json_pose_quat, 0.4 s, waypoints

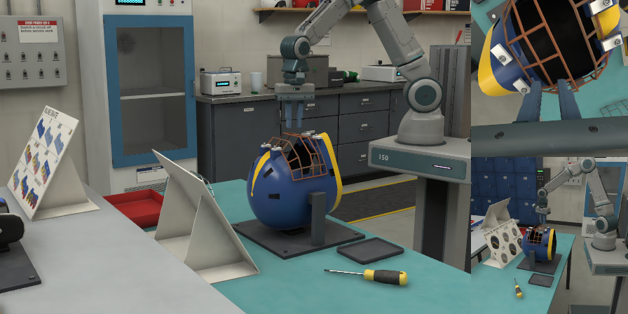R 481 -194 1076, 0 -1 -100, 81 -58 1, 20. Base. Camera 1719 821 1331, -68 -70 -22, -71 70 -1
{"arm": {"position": [0.481, -0.194, 1.076], "rotation": [0.003, 0.889, 0.458, -0.001], "gripper": 0.020}, "base": [0.000, 0.000, 0.000]}

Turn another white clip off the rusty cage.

{"arm": {"position": [0.552, -0.209, 1.074], "rotation": [0.004, 0.997, 0.079, 0.002]}, "base": [0.000, 0.000, 0.001]}
